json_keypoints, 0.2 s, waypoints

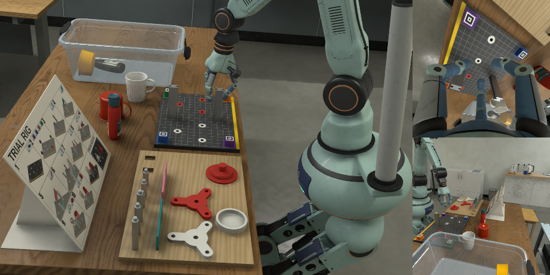R 325 -172 167, 8 -1 -100, 100 0 8, 45, tips 0 -30 146, 26 15 146, -27 15 146. Base. Camera 416 1236 862, -5 -85 -52, -100 0 8
{"arm": {"points": [316.1, -171.1, 287.1, 292.7, -172.1, 165.0, 357.7, -172.1, 170.0], "thumb": [0.0, -30.4, 146.5], "index": [26.4, 15.1, 146.2], "middle": [-27.0, 15.3, 146.0]}, "base": [0.0, 0.0, 0.000]}

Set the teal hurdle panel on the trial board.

{"arm": {"points": [331.6, -118.7, 280.3, 307.2, -118.9, 158.3, 372.4, -119.1, 162.8], "thumb": [0.0, -30.5, 146.5], "index": [26.3, 14.9, 146.3], "middle": [-26.9, 15.2, 146.1]}, "base": [-0.2, -0.1, 0.000]}
